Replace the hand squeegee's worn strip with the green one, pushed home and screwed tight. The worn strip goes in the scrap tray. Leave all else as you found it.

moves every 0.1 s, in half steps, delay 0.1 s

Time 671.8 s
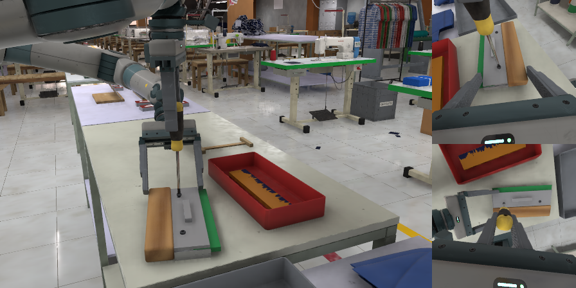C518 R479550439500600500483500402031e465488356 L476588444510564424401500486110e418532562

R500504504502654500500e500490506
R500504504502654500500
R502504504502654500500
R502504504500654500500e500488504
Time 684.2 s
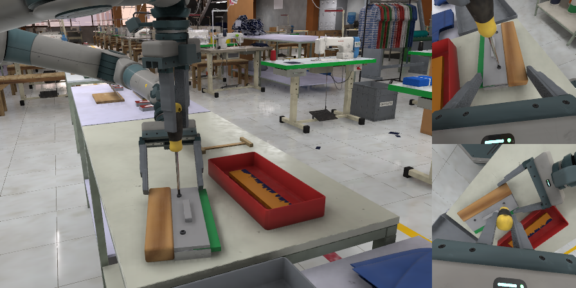C518 R481551439500600500552500586031e464482355 L476588444511564424401500486110e418532562

R498484502500476500500
R498484502500416500500
R498492504500376500500e504510504
R498496506500360500500e506512508
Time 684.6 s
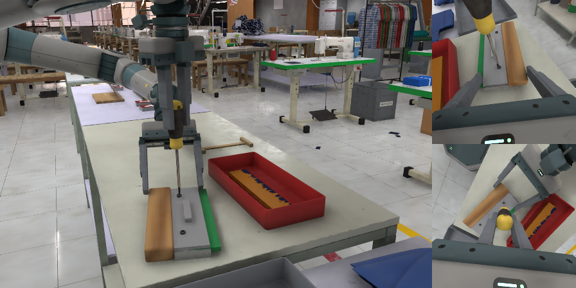C518 R481550438500600500569500572031e464481355 L476588444510564424401500486110e418532562

R498496506500354500500
R496496506500352500500
R494498506500352500500e504514502
R494498504500352500500
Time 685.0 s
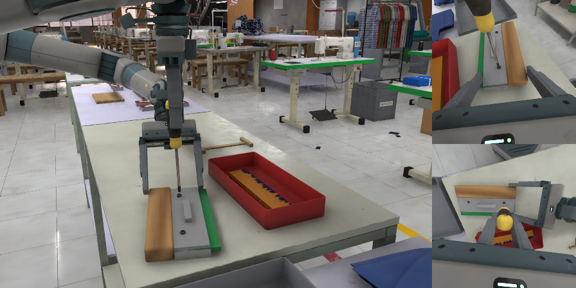C518 R481549439500600500489500599031e464483356 L476588444510564424401500486110e418532562

R494498504500350500500
R494498504500350500500
R492498502500350500500e504514504
R492496502500352500500e502510500
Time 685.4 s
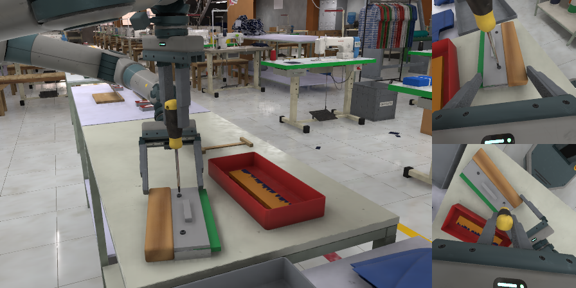C518 R480549440500600500419500558031e465486356 L476588444510564424401500486110e418532562

R492496500500352500500e502510500
R492498500500350500500e502512500
R494498498500350500500
R494498498500350500500
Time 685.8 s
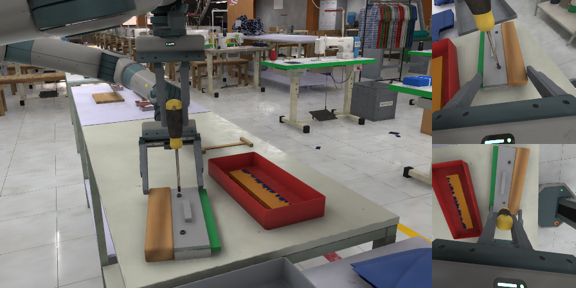C518 R480549440500600500402500478031e465487356 L476588444510564424401500486110e418532562

R494498498500352500500
R494496498500350500500
R496498496498350500500e502510500
R498498496498350498500
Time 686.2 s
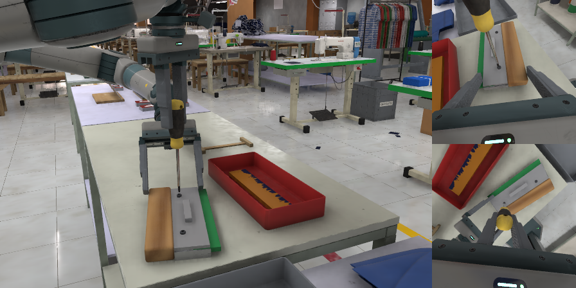C518 R479549439500600501442500419031e465490356 L476588444510564424401500486110e418532562

R498498496498352498500
R498498498500352500500
R500498498500352500500e502512502
R500498498500384500500
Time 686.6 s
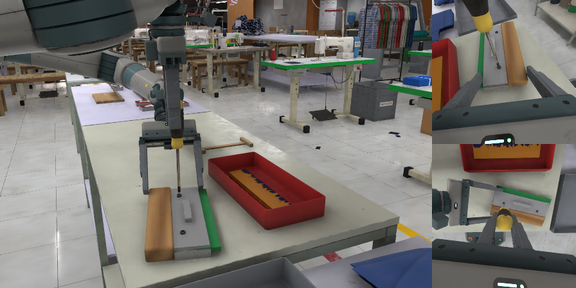C518 R479549438500600500522500402031e465492355 L476588444510564424401500486110e418532562

R500498500500430498500
hold
hold
R496496502500496500500
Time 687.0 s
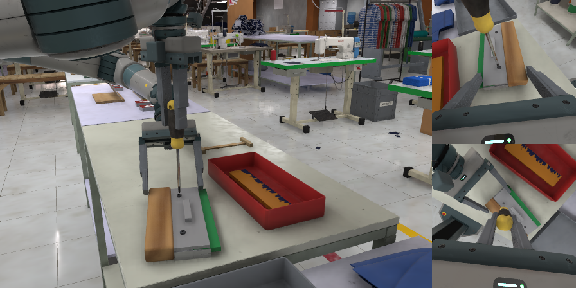C518 R480549438500600500573500432031e465493355 L476588444510564424401500486110e418532562

hold
hold
hold
hold
R496508500
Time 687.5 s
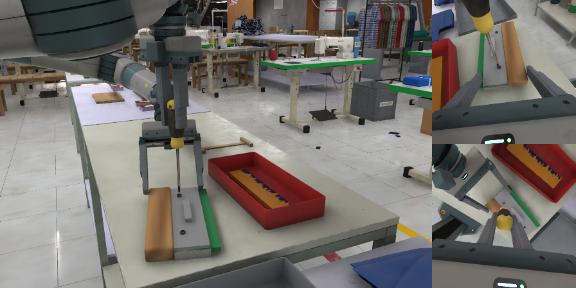C518 R480549438500600500575500434031e465493355 L476588444510564424401500486110e418532562

R496516500500508500500e500502500
R496516502500546500500e498482500
R496508502500592500500e498474504
R494504504500628500500e500478508
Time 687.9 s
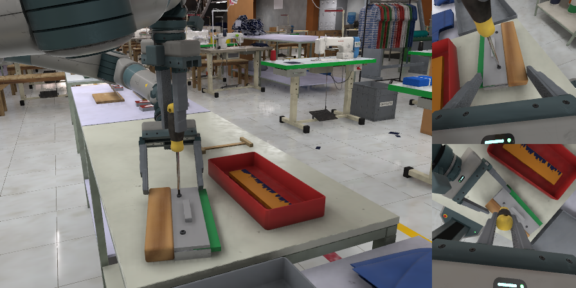C518 R479551438500600500566500425031e465492355 L476588444510564424401500486110e418532562

R494504506500646500500
R496504506500652500500
R498504506500652500500e502492508
R498504504500652500500
